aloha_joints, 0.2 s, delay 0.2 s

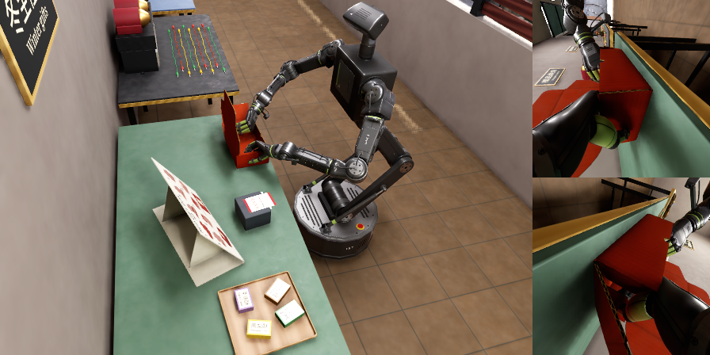R joints 42 41 -63 98 28 -23 -54, 588 -110 48, 92 -4 -38, -2 99 -15, 0, tips 15 39 124, 21 52 126, 4 52 125, -12 47 120, -28 49 110. L joints 36 41 -51 97 67 -29 -74, 560 107 39, 76 -11 -64, 4 99 -12, 10, tips 14 -33 124, 21 -58 125, 4 -58 124, -12 -57 122, -27 -58 109. Torso joints 381. Base. Camera 867 1430 1198, -21 -70 -68, -97 25 3
[0.631, 0.716, -0.895, 1.693, 1.169, -0.500, -1.288, 0.11, 0.014, -0.033, 0.124, 0.021, -0.058, 0.125, 0.004, -0.058, 0.124, -0.012, -0.057, 0.122, -0.027, -0.058, 0.109, 0.734, 0.714, -1.100, 1.708, 0.487, -0.407, -0.937, 0.00, 0.015, 0.039, 0.124, 0.021, 0.052, 0.126, 0.004, 0.052, 0.125, -0.012, 0.047, 0.120, -0.028, 0.049, 0.110, 0.381, 0.000, 0.000, 0.000]

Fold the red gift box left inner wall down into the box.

[0.611, 0.705, -0.923, 1.643, 1.208, -0.451, -1.378, 0.11, 0.014, -0.032, 0.124, 0.021, -0.059, 0.125, 0.004, -0.059, 0.124, -0.012, -0.058, 0.122, -0.027, -0.059, 0.109, 0.728, 0.705, -1.102, 1.697, 0.478, -0.406, -0.939, 0.00, 0.017, 0.073, 0.107, 0.018, 0.023, 0.110, 0.005, 0.047, 0.121, -0.012, 0.045, 0.119, -0.028, 0.049, 0.110, 0.380, 0.000, 0.000, 0.000]
